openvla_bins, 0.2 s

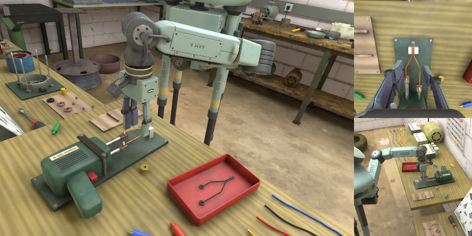R -106 20 639, -10 84 54, 75 42 -51, 45. Camera 1336, 11 -84 -53

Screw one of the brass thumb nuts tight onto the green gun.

133 123 111 128 128 128 96
